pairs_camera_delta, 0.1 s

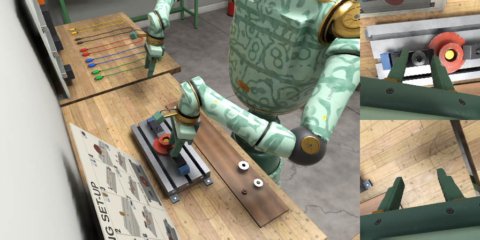R -134 -214 1045, -26 76 60, -28 -65 70, 59. L -20 85 766, -28 73 62, -17 -68 72, 39. Base. Camera 688, -3 -72 -69

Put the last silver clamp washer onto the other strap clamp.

R: position x=+0 y=+0 z=+0 | L: position x=+33 y=-6 z=-21 rotation rx=+0.1 ry=+1.5 rz=+1.4 | base forward=+0 left=+0 turn_left=+0.0
